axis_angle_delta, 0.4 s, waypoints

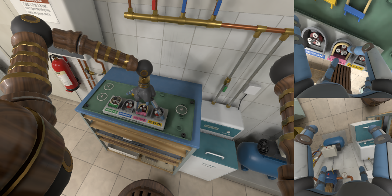R 516 -706 259, 0 0 -100, 84 54 0, 195, tips 0 -110 179, 109 0 179, 0 109 179, -109 0 179. L 559 195 85, -4 2 -100, 92 -38 -4, 47, tips 0 33 178, 146 0 158, 0 -34 179, -146 0 158. Base. Camera 112 24 709, 63 21 -75, 32 -95 0

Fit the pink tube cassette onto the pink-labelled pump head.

right position: 0.0 -0.1 -0.1; rotation: -0.86 0.50 0.10 0.1; middle: 0.0 0.0 0.0
left position: -0.2 0.0 -2.0; rotation: 0.36 0.92 0.13 2.7; gripper: 5.0; thumb: 0.0 0.3 0.1; index: 0.0 0.0 0.1; middle: 0.0 0.0 0.0; ring: 0.1 0.0 0.0
base: 0.0 0.0 0.0
